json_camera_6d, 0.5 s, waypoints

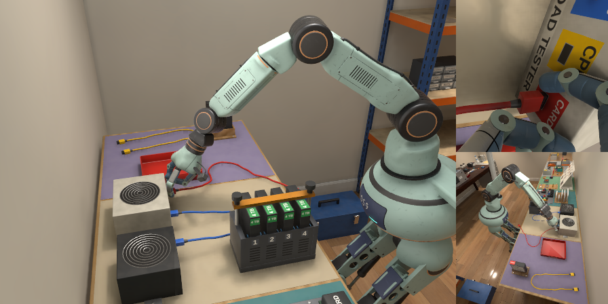R -173 115 1225, -49 81 32, -87 -41 -27, 44, tips 0 29 102, 31 -2 138, -29 5 139. Base. Camera 757, -2 -87 -49
{"arm": {"position": [-0.173, 0.115, 1.225], "rotation": [0.089, 0.412, -0.907, -0.868, -0.414, -0.273], "gripper": 0.044, "thumb": [0.000, 0.029, 0.102], "index": [0.031, -0.002, 0.138], "middle": [-0.029, 0.005, 0.139]}, "base": [0.000, 0.000, 0.000]}

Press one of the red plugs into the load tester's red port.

{"arm": {"position": [-0.165, 0.116, 1.225], "rotation": [0.144, 0.444, -0.884, -0.883, -0.345, -0.317], "gripper": 0.050, "thumb": [0.000, 0.029, 0.102], "index": [0.034, 0.023, 0.146], "middle": [-0.029, 0.005, 0.139]}, "base": [0.000, 0.000, 0.000]}
